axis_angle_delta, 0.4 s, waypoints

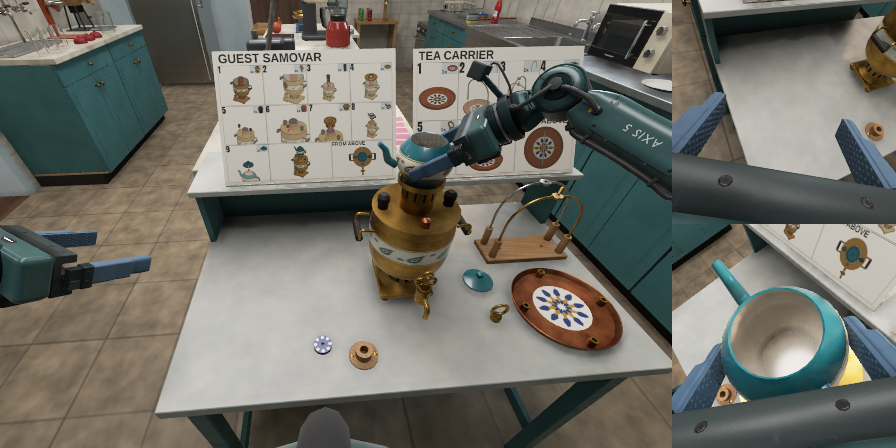R 612 -179 1078, 36 68 -64, 89 -46 1, 103. L 422 293 1049, 72 -38 -58, -47 -88 0, 102. Base. Camera 114 -3 1349, 76 -2 -64, -3 -100 0

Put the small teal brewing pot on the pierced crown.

right position: 0.0 0.0 -0.1; rotation: -0.79 0.57 -0.21 0.1; gripper: 11.0
left position: 0.0 0.0 0.0
base: 0.0 0.0 0.0
